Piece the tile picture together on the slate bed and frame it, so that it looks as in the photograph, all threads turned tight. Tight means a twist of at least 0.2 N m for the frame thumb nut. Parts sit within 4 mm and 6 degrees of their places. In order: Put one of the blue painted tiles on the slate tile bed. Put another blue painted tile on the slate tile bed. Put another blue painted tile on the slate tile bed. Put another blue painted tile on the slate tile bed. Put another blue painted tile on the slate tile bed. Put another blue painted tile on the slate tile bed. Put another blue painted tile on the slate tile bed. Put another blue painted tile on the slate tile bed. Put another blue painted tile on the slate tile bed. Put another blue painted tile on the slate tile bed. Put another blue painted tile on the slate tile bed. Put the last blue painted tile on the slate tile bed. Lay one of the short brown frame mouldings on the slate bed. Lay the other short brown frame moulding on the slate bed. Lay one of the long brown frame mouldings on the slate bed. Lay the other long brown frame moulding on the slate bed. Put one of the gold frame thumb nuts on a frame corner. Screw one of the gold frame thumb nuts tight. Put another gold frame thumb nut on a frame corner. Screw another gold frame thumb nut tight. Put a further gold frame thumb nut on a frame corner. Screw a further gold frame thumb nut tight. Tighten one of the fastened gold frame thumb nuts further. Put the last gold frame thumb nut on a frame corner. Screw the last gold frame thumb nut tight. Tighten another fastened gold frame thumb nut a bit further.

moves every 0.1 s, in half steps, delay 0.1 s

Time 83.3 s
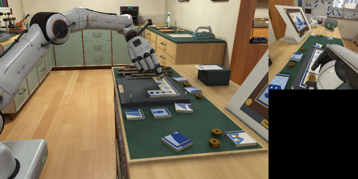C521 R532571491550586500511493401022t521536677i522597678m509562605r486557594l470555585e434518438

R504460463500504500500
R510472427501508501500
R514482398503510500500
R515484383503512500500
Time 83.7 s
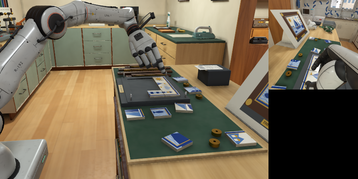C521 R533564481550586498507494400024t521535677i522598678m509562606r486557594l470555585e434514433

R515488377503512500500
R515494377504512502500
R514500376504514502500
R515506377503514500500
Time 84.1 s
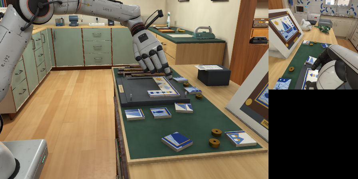C521 R537563455550587498499498400024t521535677i522598678m509562606r486557594l470555585e430501417

R515518383500512500500
R514526396500512500500
R510526418501510501500
R505520445500506500500
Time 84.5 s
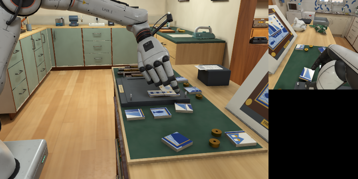C521 R540567431550587495491500400024t521535677i522599678m509562606r486557594l470555585e427495405

R501512472
hold
R500498497500502500500
hold
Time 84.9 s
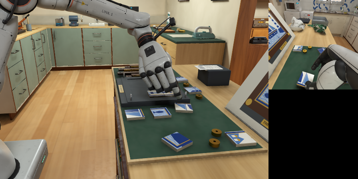C521 R540570426550586495489500401024t521535677i522599678m509562606r486557594l470555585e427494403

R500502497
R507514496
R519528493500498500500
R521536493
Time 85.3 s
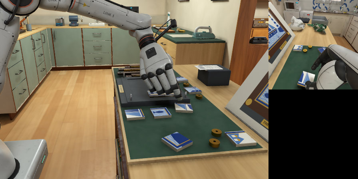C521 R542572426550587494489500401024t521535677i522599678m509562606r486557594l470555585e428494403

R520536495
R514524497
R509514497
R503506497
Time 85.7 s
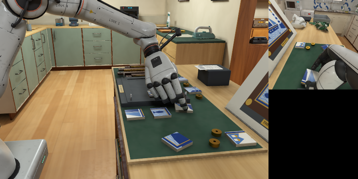C521 R546579425550587495489500401023t522536676i522599678m509562606r486557594l470555585e432497405

hold
Rt499498500
Rt499501500i499498500
Rt499503500i499495500
Ri500495500
Rt499503500i500494500
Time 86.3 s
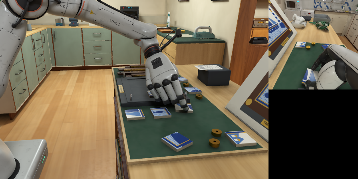C521 R547580425550587495490500401021t522537676i521598678m509562606r486557594l470555585e432497405

Rt500503501i501494500
Rt500499500i500497499
Rt500509498i501490497m500500498r500500498l500500498
R499500499t501519494i502480494m500499495r500500496l501500496
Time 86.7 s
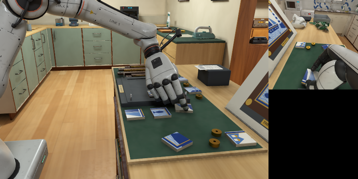C521 R546579425550587495490500401018t522539677i522594678m509562606r486557594l470555585e432497405

Rt502526492i504474491r500500496
R499498499t502527492i504472491m500500495r500500496l501501496
R499496499i504473491m500500495r500500496l501501496
R499492499t502524493i504476492r500500496
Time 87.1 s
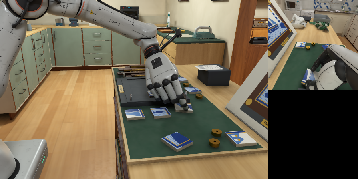C521 R546579425550587495490500401017t521539677i521593678m509562598r486557588l470556579e432497405

R499484499t501516496i502483496m500500496r500501496l500501497
R499468499t501510497i501489497m500500496r500501496l500501497
R497454497m500500496r499501496l500501497
R497442497m500500496r499501496l500501497
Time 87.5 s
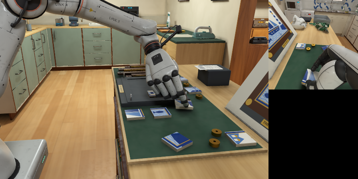C521 R547575425550587495490500401018t521538677i521593678m510562594r486558584l470557575e432497405

R500442497m500501497
R500460497t501514497i502487497r500502498l500501498
Rt501518496i502484496m500502498l500501499
Rt502521495i503481495r500502499
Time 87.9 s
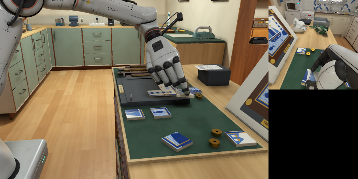C521 R546565425550587495490500401018t521538676i522593678m510563590r486559580l469559573e430495403

Rt501513497i502487496r499502499
R497496500500496500500t501511497i502488497
R490492507500484500500
R480488517500468500500
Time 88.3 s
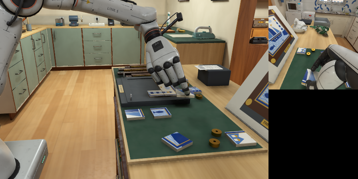C521 R546565426550587497495500400019t521538676i522593678m510564589r485561579l469559572e428494402

R473484526499452499500t501513497i501487496
R468482533500440500500t501517496i502483495
R465486536501436499500t502520495i503480494
R465488536501436499500t502523494i504478493
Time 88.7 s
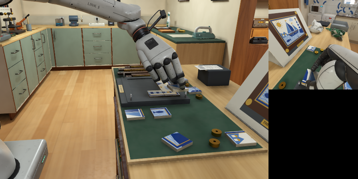C521 R541563433547587514530499404019t521538677i521593678m510564589r485561579l469559572e417489396

R465492536501436499500t502526493i504475492
R470492535501436501500t503528492i504473491
R471494536501436501500
R472494535501440499500t502527492i503474491
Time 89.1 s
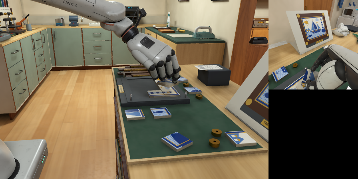C521 R533562444533587536574500433019t521538677i522593678m510564589r485561579l469559572e401485383

R475496529501446499500t502526492i503475492
R481496524501456499500t502525493i503476493
R484498521503462500500t502524493i504477493
R485500519503468500500
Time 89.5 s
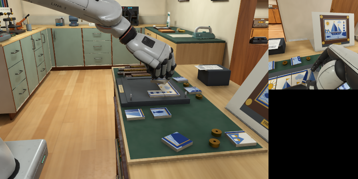C521 R528563451519587545593500462019t521538677i521593678m510564589r485561579l469559572e396485380

R490500515501472499500t502522494i504478493
R488502514501474499500i503479493
R490504513500476500500t502521494
R490504513500476500500
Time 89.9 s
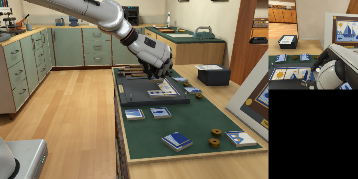C521 R525563454510587548598500481019t521538677i522593678m510564589r485561579l469559572e396485380

R491504514501476501500t502522494
R491504514503478500500
R491506514503478500500
R491506514501478499500
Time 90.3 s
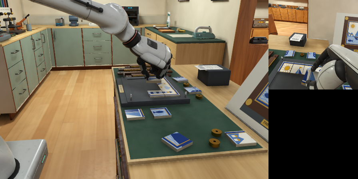C521 R523565458502587549600500496019t521538677i522593678m510564589r485561579l469559572e397485380

R491504514501478499500
R491504511501478501500
R494502506
R497500503501496499500
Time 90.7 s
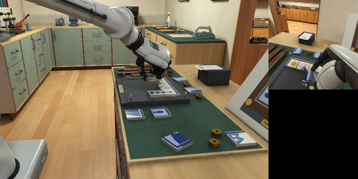C521 R521566461494587549599500512019t521538677i522593678m510564589r485561579l469559572e400485382

hold
hold
R500512500501500501500
R500524503
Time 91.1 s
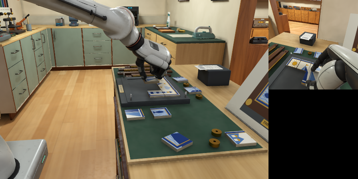C521 R520567461494587549599499513019t521538677i522593678m510564589r485561579l469559572e400485382

R501530501
R500526500
R499524499
R499518496
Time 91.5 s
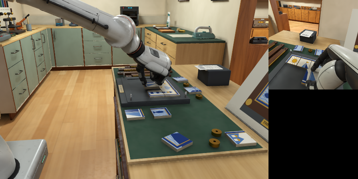C521 R521573462493587550599500513019t521538677i522593678m510564589r485561579l469559572e403485383

R500512494
R500508494
Rt501517496i502484496m500500503r500499502l501499502
Rt501506498i501496498m499498510r500498505l501498504
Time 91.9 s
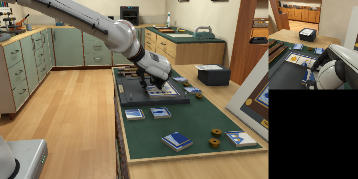C521 R521576461493587550599500513019t521538677i522593678m510564589r485561580l469559573e404486383

Rt500498500i500503500m499500510r501495510l501497510
Rt500497500i500504500m499499512r500497511l501498506
Ri499504500l500499503
R497498497t499497500i499502500m500499505r500500503l500500502
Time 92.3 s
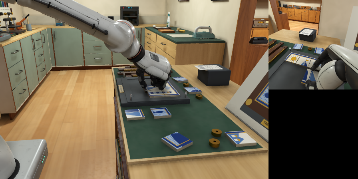C521 R521576461493587550599500513021t522537676i522597678m509562602r486556591l470556581e404486383

R494494494502500487500i499500500m500500502r500501502
R492490491505500476500l501500502
R495492491503500477500t500501500l501500502
R506498494
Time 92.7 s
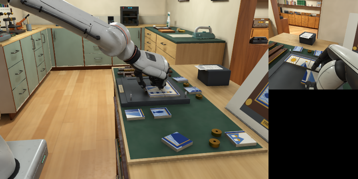C521 R520575460504586551598487513023t521535676i521598678m509561605r486557594l470556583e399485381

R511500500
R511500500
hold
R501498499
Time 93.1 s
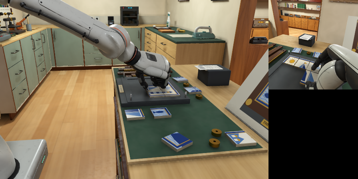C521 R522575460505586551598487513023t522535677i521598678m509561605r486557594l470556584e401485382

hold
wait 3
R499492499
R497482500
R496466498
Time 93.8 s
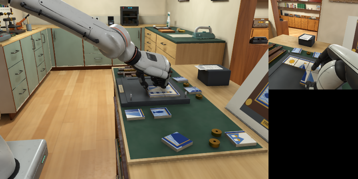C521 R523574460505586551598487513023t521535677i521598678m509561605r486557594l470556584e400485382

R497456497t500499500
R497464489500492500500
R496484479499482501500
R496490473500474503500
